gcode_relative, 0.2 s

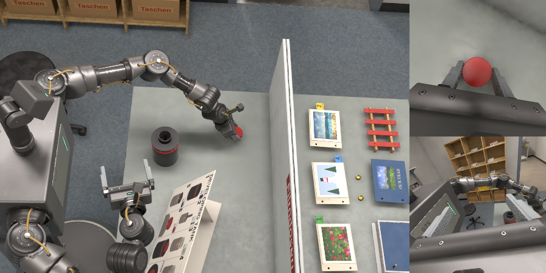R 342 -71 563, -23 96 -17, 97 22 -4, 110. L 727 372 20, 49 8 -87, 16 -99 0, 57. Base. Camera 497 -777 1965, 4 50 -86, 100 -1 5

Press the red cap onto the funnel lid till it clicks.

T2 G91 G1 X-17.3 Y-6.4 Z24.3 A0.0 B0.0 C-4.0 S46.7
